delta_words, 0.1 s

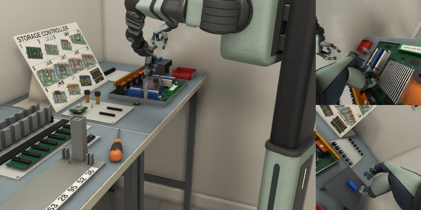R 17 344 1709, 0 100 1, -94 -1 35, 28, tips 13 19 104, 20 60 106, 5 59 105, -8 34 55. L -23 412 1487, 1 100 0, -56 0 -83, 14, tips 13 -25 105, 18 -52 106, 3 -51 105, -11 -46 102. Base. Camera 481, 1 36 93, 100 -2 0

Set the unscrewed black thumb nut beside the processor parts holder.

R right 0 tipaway 0 open 1t500500500i500500500m500500500r500500500 L up 3 away 1 ccw 17 close 14t501480493i499512496m500506498r500500500 B500500500
